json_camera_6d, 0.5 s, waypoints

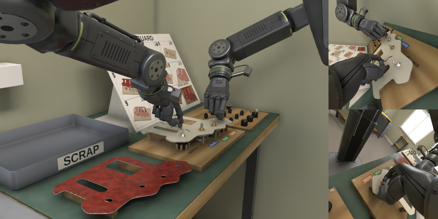R 155 30 811, -3 98 20, -25 19 -95, 3, tips 14 29 90, 15 51 91, 5 36 57, -8 34 51, -17 33 46. L 3 51 713, -9 92 37, -52 27 -81, 0, tips 27 -66 80, 24 -92 102, 5 -33 54, -8 -32 50, -19 -32 46. Base. Camera 273, 1 -96 -26
{"right": {"position": [0.155, 0.030, 0.811], "rotation": [0.968, 0.076, -0.239, -0.249, 0.190, -0.950], "gripper": 0.003, "thumb": [0.014, 0.029, 0.090], "index": [0.015, 0.051, 0.091], "middle": [0.005, 0.036, 0.057], "ring": [-0.008, 0.034, 0.051], "little": [-0.017, 0.033, 0.046]}, "left": {"position": [0.003, 0.051, 0.713], "rotation": [0.849, 0.269, -0.455, -0.521, 0.273, -0.809], "gripper": 0.000, "thumb": [0.027, -0.066, 0.080], "index": [0.024, -0.092, 0.102], "middle": [0.005, -0.033, 0.054], "ring": [-0.008, -0.032, 0.050], "little": [-0.019, -0.032, 0.046]}, "base": [0.000, 0.000, 0.000]}

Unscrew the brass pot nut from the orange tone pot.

{"right": {"position": [0.155, 0.031, 0.811], "rotation": [0.994, -0.020, 0.105, 0.107, 0.191, -0.976], "gripper": 0.007, "thumb": [0.014, 0.025, 0.090], "index": [0.015, 0.054, 0.090], "middle": [0.005, 0.037, 0.057], "ring": [-0.008, 0.034, 0.051], "little": [-0.017, 0.033, 0.048]}, "left": {"position": [0.000, 0.063, 0.714], "rotation": [0.843, 0.277, -0.460, -0.522, 0.222, -0.823], "gripper": 0.000, "thumb": [0.027, -0.066, 0.080], "index": [0.024, -0.072, 0.106], "middle": [0.005, -0.033, 0.054], "ring": [-0.008, -0.032, 0.049], "little": [-0.018, -0.032, 0.046]}, "base": [0.000, 0.000, 0.000]}
